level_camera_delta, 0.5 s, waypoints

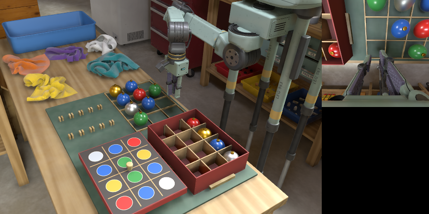R 69 639 1011, 0 100 0, -52 0 85, 22. Base. Camera 751, 1 58 82, 100 -2 0

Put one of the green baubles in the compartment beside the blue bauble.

R429510620501500500501 B500500500
